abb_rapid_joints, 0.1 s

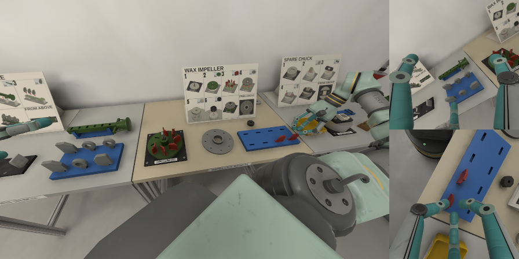R joints 106 119 -91 72 -130 133 117, 102 -703 84, 18 31 -93, 87 -50 0, 21, tips 0 -19 147, 16 9 146, -16 9 146. L joints 92 57 -57 140 -135 78 -59, 465 123 349, 73 -56 -40, -61 -79 0, 142, tips 0 82 147, 71 -41 147, -71 -41 147. Torso joints 304. Base. Head -40 46. Camera 85 -53 521, 54 -44 -72, -64 -77 0
T_ROB_R: MoveAbsJ [106.5,119.0,-91.5,72.0,-130.4,133.4,117.1], vmax, fine, tool0;
T_ROB_R: g_MoveTo 21.3;
T_ROB_R: Set_thumb [0.0,-19.2,146.7];
T_ROB_R: Set_index [15.6,9.0,146.1];
T_ROB_R: Set_middle [-16.4,9.1,146.4];
T_ROB_L: MoveAbsJ [92.2,57.4,-57.2,140.1,-134.5,78.0,-59.4], vmax, fine, tool0;
T_ROB_L: g_MoveTo 142.1;
T_ROB_L: Set_thumb [0.0,82.0,146.6];
T_ROB_L: Set_index [71.1,-41.0,146.5];
T_ROB_L: Set_middle [-71.1,-41.0,146.5];
Set_torso [304.0];
Set_base [0.0,0.0,0.0];
Set_head [-39.5,45.6];

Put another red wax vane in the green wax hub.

T_ROB_R: MoveAbsJ [106.9,119.2,-91.9,72.3,-130.3,133.1,117.4], vmax, fine, tool0;
T_ROB_R: g_MoveTo 21.1;
T_ROB_R: Set_thumb [0.0,-19.3,146.4];
T_ROB_R: Set_index [15.4,9.1,145.5];
T_ROB_R: Set_middle [-15.6,9.1,146.0];
